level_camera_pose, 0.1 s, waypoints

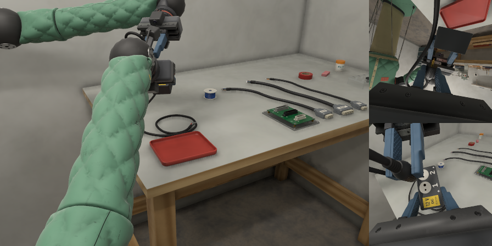R -64 253 773, 20 49 85, 98 -10 -18, 50. L -90 179 782, -23 48 -85, 96 -6 -29, 24. Camera 417, -1 44 90, 100 1 0
R484563443520549585598490482050 L478545446477548415596494471024

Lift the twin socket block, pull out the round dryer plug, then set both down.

R497571436524554581597493476040 L476544451472561426589488457000
